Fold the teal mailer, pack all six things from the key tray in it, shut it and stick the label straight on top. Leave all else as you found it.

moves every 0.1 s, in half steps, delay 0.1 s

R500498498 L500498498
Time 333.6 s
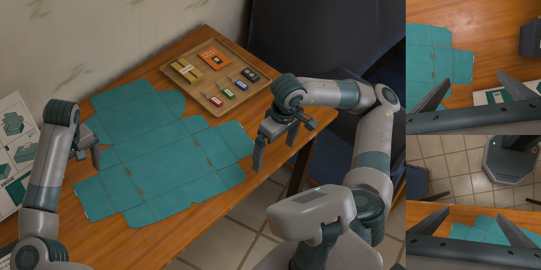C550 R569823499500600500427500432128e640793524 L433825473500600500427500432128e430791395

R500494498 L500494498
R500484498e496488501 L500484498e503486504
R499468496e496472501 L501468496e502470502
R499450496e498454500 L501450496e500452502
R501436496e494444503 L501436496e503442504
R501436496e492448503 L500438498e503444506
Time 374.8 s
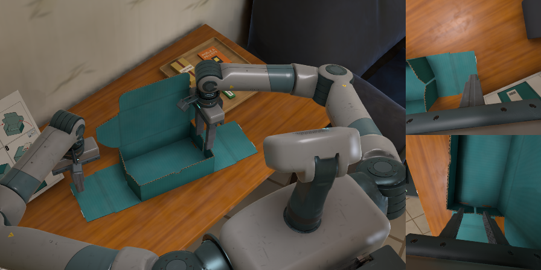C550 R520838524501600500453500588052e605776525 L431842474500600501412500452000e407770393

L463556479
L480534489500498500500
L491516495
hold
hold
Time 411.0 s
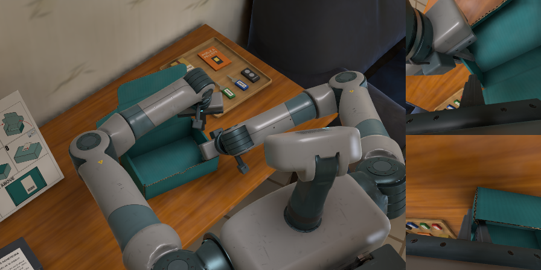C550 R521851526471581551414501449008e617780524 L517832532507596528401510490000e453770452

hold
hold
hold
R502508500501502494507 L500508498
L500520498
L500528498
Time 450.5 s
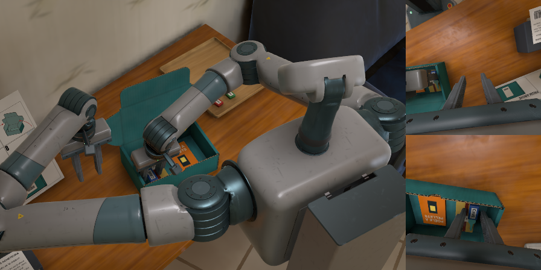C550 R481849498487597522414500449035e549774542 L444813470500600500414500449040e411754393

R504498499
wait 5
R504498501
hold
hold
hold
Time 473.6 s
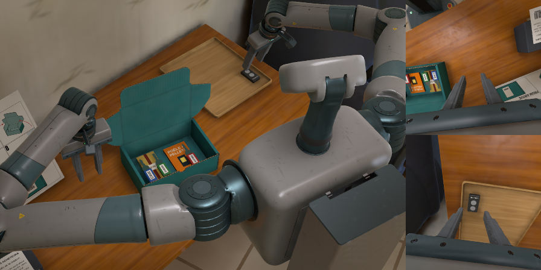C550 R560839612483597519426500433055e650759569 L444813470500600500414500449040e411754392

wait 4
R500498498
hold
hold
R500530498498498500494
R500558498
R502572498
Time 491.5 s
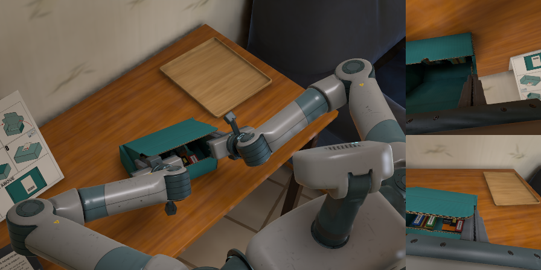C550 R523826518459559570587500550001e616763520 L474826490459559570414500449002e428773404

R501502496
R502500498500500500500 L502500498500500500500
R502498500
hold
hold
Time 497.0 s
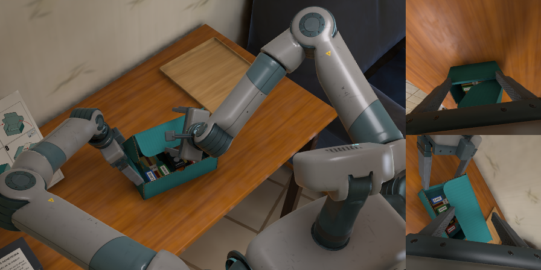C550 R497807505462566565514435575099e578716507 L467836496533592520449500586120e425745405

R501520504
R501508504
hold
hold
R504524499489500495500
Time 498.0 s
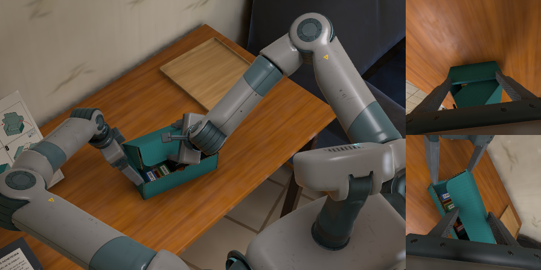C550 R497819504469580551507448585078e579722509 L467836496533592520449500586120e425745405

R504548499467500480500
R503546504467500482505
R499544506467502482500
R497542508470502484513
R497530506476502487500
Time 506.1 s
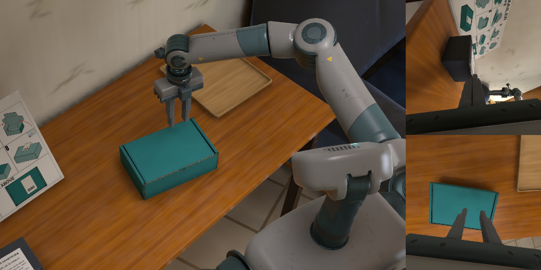C550 R500816522500600499586500551034e583728512 L410836400501509600492401509000e427753299

L506454501
L518430514500502500500
L535412532
L559424562500504500500
L580452584
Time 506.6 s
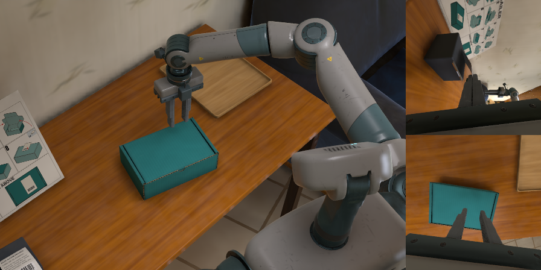C550 R500815522500600499586500551034e583728512 L414823404502509600492401510000e432747291

L595478600500506500500
L599490603
L601494605500506500500
L603496603
L603496605500506500500
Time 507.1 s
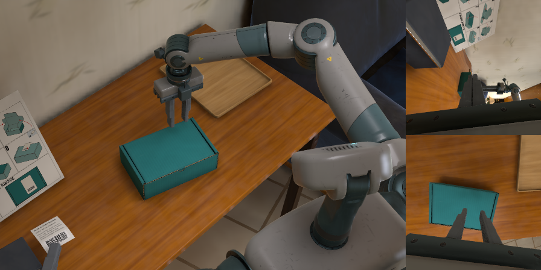C550 R500816522500600499586500551034e583728512 L433820426505509599492401510000e426752300

L603498605500506500500
L601498605e458546603
L601496605500506500500
L601496605
L603496603500506502500
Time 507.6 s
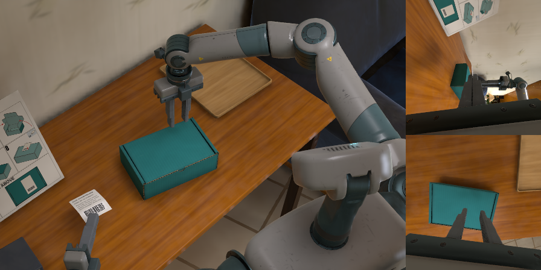C550 R500816522500600499586500551034e583728512 L454820448509509599492401510000e418762321

L603496603
L601496603500504502500e486550645
L601496605498504500500e493544652
L601498605498506500500e502540657
L601498605e510538656
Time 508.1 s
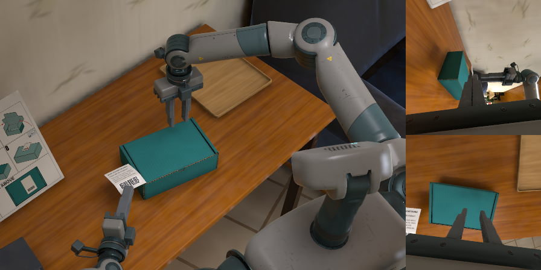C550 R500816522500600499586500551034e583728512 L474820470512509599493401510000e415772350

L601498603500504500500e520536657
L601496603500504500500
L601496603500504500500
L597502604500504500500
L587508601500504500500
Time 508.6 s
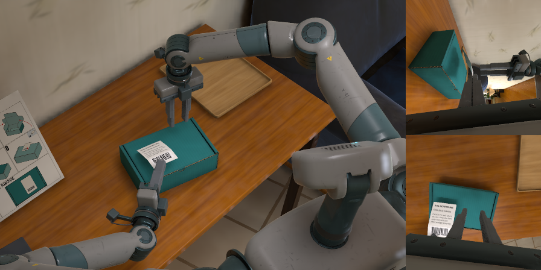C550 R500816522500600499586500551034e583728512 L494820492515509598493401510000e421779381

L560518587
L533526566
L513522537
L504512516
hold
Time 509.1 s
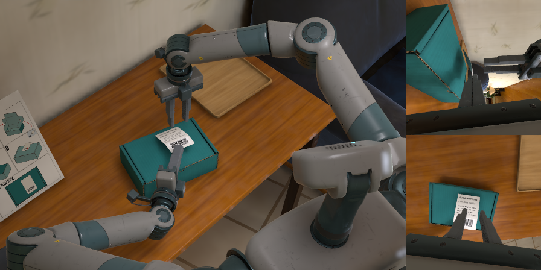C550 R500816522500600499586500551034e583728512 L502824505516509598493401510000e427784395

hold
hold
R496514501 L500508498498502502500
R488532502 L498518498
R482546502502500500500 L497524496
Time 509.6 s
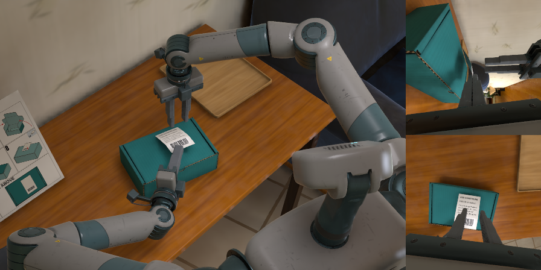C550 R499818522500600499586500551034e582729512 L502825505517510598494401511000e427784395

R480548503 L499526494
R480548503 L503524492
R482548502 L507520491
R482548502 L505514493
R482548504 L503508495
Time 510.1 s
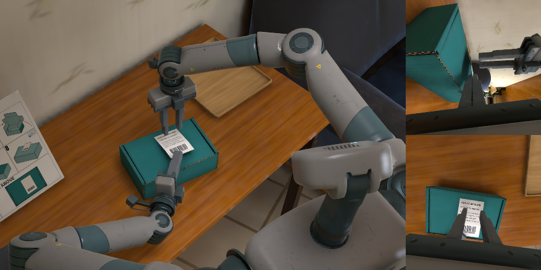C550 R495828523500600500586500551034e576737510 L502830504517510598494401511000e428787394

R486542502
R494536501 L504500499
R500526500
R504522497 L504498499
hold
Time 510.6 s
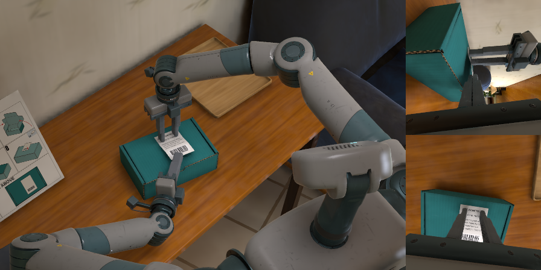C550 R493836523500600500586500551034e573742509 L502831504517510598494401511000e428787394

hold
R502506500
L502498498500500500514
R502506500500502500500 L502496498500500500510
L501496496
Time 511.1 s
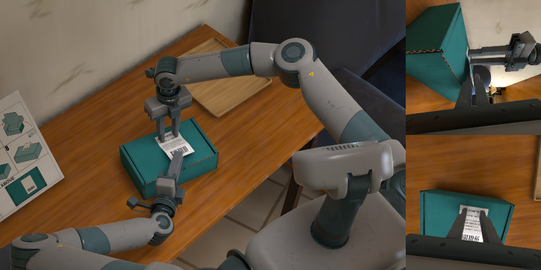C550 R493836523500600500586500551034e573742509 L502831504517510598494401511010e428787394

L500492488
R504504499500500500500 L497490476
R504494497 L492490459
R505484493 L490488443
R520478469 L490482429
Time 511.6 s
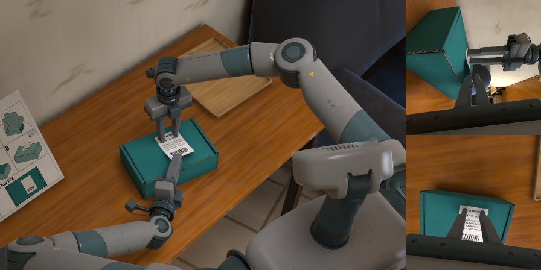C550 R493835523500600500586500551034e574742509 L500830498517510598494401511010e426786389

R535478445 L488472417502500500540
R537494444 L488464413502500500540
R527508460 L488460417502502500540
R513512480 L492470443500502500530
L496484470
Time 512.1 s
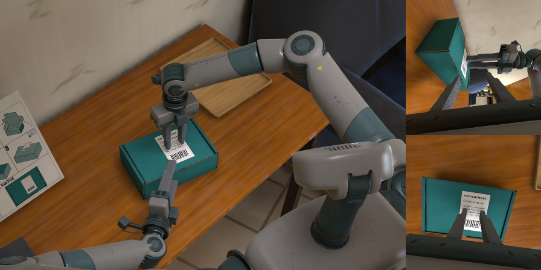C550 R498834515500600501586500551034e579738511 L498823482517510598494401511080e420783375

L501494490500500500500
hold
hold
hold
R502506500 L499478476
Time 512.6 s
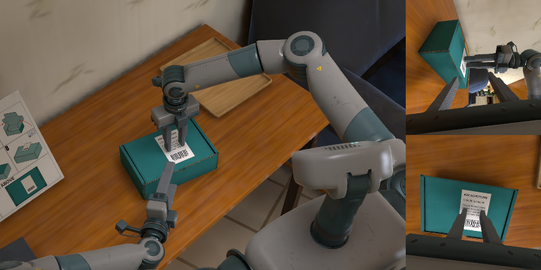C550 R498835515500600500586500551034e579738512 L498823480517510598494401511080e420782374

R502514500 L494462456
L494462456
L498476474
R502494498
R505482493
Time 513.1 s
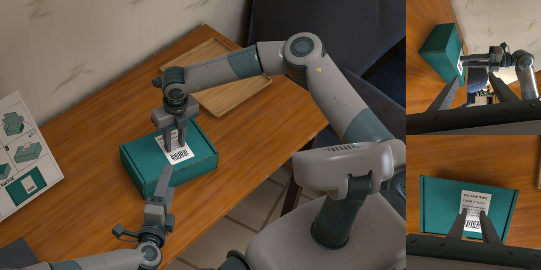C550 R498836515500600501586500551034e578739511 L496818474517510598494401511080e418779368

R520476469
R535478445 L504496497
R536494442e519478505
R527510460
R514520482
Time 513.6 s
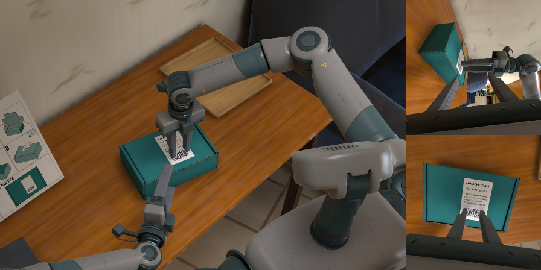C550 R503834507499600501586500551034e582734513 L497817474517510598494401511080e418779368

R505526493
R504518497
hold
R504494499
R504476499500500500540
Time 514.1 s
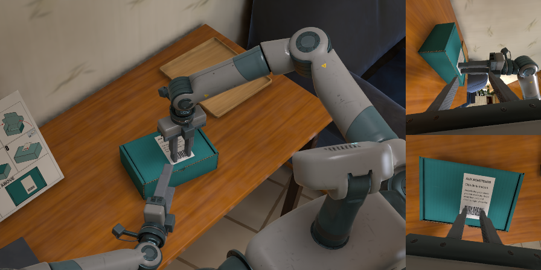C550 R503836506500600501586500551034e582736513 L497818474517510598494401511080e418779368

R509448505500500500540
R514422514500500500538
R526416527
R538420539
R546430552
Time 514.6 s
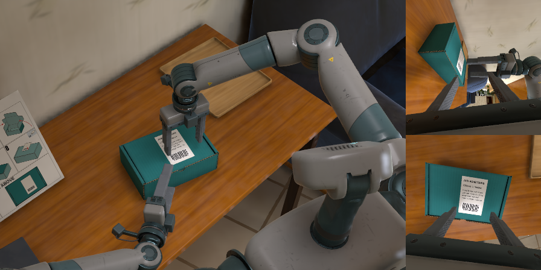C550 R506823510500600501586500551090e587728513 L497818474517510598494401511080e418779368

R550436558
R553440561
R552444557
R538460541
hold
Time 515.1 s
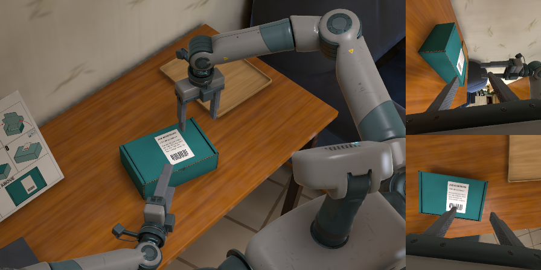C550 R516812522500600500586500551090e599723516 L497818474517510598494401511080e418779368

hold
hold
hold
hold
hold
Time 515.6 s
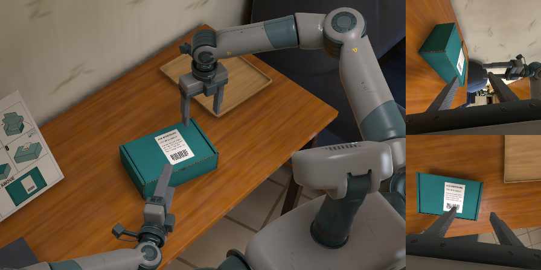C550 R516811523500600501586500551090e599723516 L496818474517510598494401511080e418779368

hold
hold
hold
hold
hold
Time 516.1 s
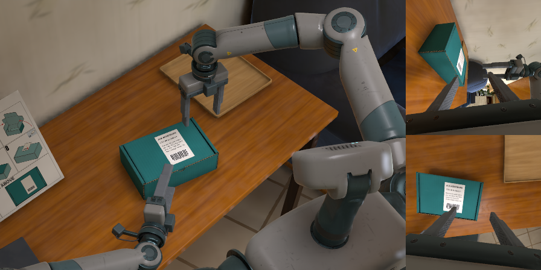C550 R517811523500600501586500551090e599723516 L497818474517510598494401511080e418779368

done
